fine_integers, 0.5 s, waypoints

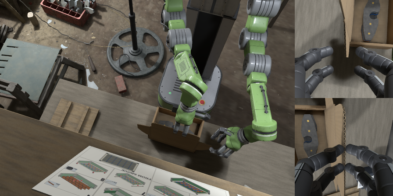R 672 20 294, 32 0 -95, 95 2 32, 1, tips 18 -7 146, 18 10 147, -18 9 148, -18 -7 148. L 670 181 223, 17 -46 -87, -98 -8 -15, 35, tips 18 26 146, 18 -25 146, -18 -25 146, -18 26 147. Base. Camera 1010 7 1400, -36 -13 -92, -31 95 -2
67229,1988,29418,20229,20682,3369,130,1808,-682,14647,1842,1048,14680,-1842,852,14770,-1842,-723,14766,67020,18129,22307,20525,-19641,6741,3499,1840,2581,14642,1842,-2518,14614,-1842,-2545,14650,-1842,2593,14664,0,0,0

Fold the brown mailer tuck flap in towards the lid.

62961,2159,27918,19346,19794,4764,0,1809,1933,12953,1842,-2917,12027,-1842,-3061,11937,-1842,3309,11811,66982,18105,22334,20526,-19647,6790,3446,1840,2488,14612,1842,-2509,14580,-1842,-2558,14656,-1842,2508,14673,29,-12,1
